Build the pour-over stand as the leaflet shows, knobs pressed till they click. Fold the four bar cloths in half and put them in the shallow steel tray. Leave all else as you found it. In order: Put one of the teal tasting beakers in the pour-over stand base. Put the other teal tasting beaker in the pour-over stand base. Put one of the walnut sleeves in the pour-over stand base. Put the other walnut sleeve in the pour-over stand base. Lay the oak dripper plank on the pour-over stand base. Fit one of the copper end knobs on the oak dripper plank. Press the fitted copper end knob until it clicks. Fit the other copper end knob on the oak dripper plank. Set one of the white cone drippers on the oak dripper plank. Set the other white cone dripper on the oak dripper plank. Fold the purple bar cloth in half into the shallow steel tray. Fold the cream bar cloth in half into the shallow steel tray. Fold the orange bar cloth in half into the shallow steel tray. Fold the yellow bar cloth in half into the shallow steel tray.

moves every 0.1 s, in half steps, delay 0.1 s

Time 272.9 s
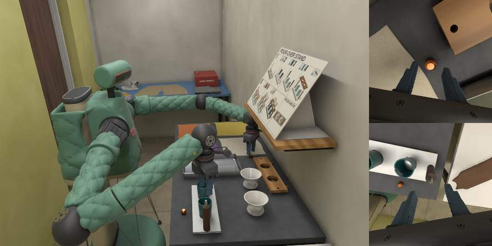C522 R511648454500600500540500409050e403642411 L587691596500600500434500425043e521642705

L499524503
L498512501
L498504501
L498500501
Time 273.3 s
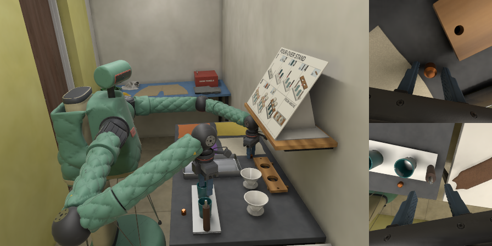C522 R511648454500600500540500409050e403642411 L587697596500600499434499425040e521645705

hold
hold
L499496503500500500460
hold
hold
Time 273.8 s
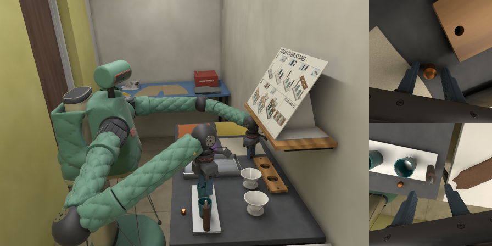C522 R511648454500600500540500409050e403642411 L587697596500600499434499425039e521645705

hold
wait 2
L496488501
L494476502
L490452501
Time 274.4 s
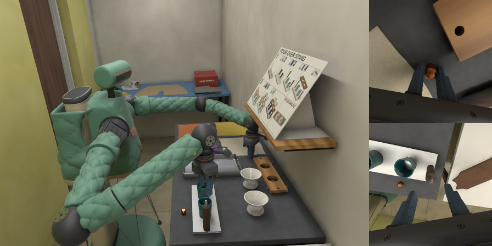C522 R511648454500600500540500409050e403642411 L587697596500600499434499425021e521645705

L484436501
L465426495497502499500
L446430488497504497500
L429442481494506494500e497492511
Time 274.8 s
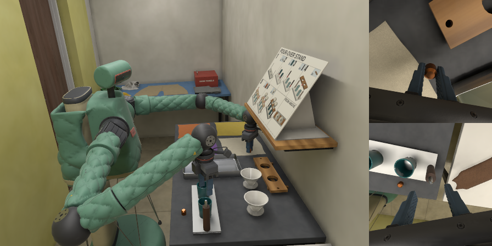C522 R511648454500600500540500409050e403642411 L583686596500600499434499425021e521640707

L418454476494508494500e497500509
L414462476492508494500
L416460475492508494500
L416464475493508492500
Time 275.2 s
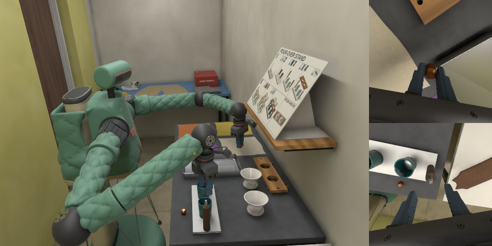C522 R511648454500600500540500408050e403642410 L568676591505600494430500429021e520637711

L415460473493508492500
L415462471492506494500
L414466469492506494500
L414470463491508492500
